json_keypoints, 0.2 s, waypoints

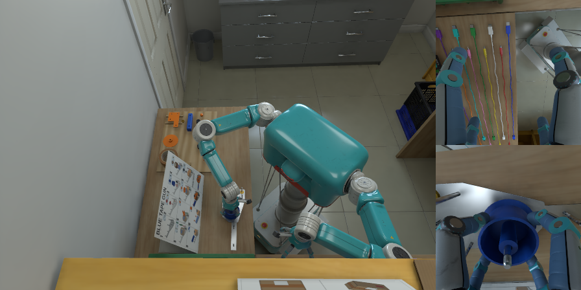R 414 -116 47, -1 -1 -100, 100 -4 -1, 67, tips 0 -40 123, 40 0 123, 0 40 123, -40 0 123. L 390 234 305, 0 0 -100, 0 -100 0, 126, tips 0 73 123, 73 0 123, 0 -73 123, -73 0 123. Camera 773 310 1476, -33 -44 -83, -75 66 -5
{"right": {"points": [415.0, -115.6, 166.6, 370.8, -114.6, 46.9, 457.6, -118.1, 46.4], "thumb": [0.0, -40.1, 123.0], "index": [40.2, 0.0, 123.2], "middle": [0.0, 40.1, 123.0], "ring": [-40.1, 0.0, 122.8]}, "left": {"points": [390.3, 234.2, 424.5, 390.5, 160.8, 304.7, 390.5, 306.9, 304.3], "thumb": [0.0, 72.7, 123.1], "index": [72.8, 0.0, 123.1], "middle": [0.0, -72.8, 123.1], "ring": [-72.8, 0.0, 123.1]}}

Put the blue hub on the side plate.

{"right": {"points": [414.6, -115.0, 166.2, 377.6, -114.6, 46.5, 449.9, -116.9, 46.0], "thumb": [0.0, -36.1, 122.0], "index": [34.2, 0.0, 122.2], "middle": [0.0, 34.1, 122.0], "ring": [-34.1, 0.0, 121.8]}, "left": {"points": [390.3, 234.1, 424.5, 390.3, 160.7, 304.7, 390.5, 306.8, 304.3]}}
